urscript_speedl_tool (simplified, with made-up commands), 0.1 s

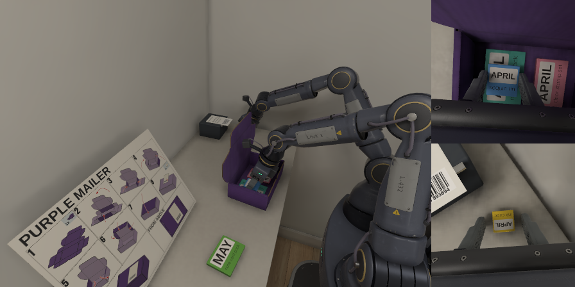R 136 606 1071, -34 85 41, 77 0 64, 58. L 132 586 645, -30 94 16, 46 0 89, 49. Base. Camera 628, 0 54 84, 100 0 0

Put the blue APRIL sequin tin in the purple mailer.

right: speedl(in_tool([0.000, 0.000, 0.000, 0.00, 0.00, 0.00]), a=5)
right: rq_move(120)
left: speedl(in_tool([-0.011, -0.002, 0.034, 0.00, 0.00, 0.00]), a=5)
left: rq_move(149)
set_base([0.000, 0.000, 0.00])
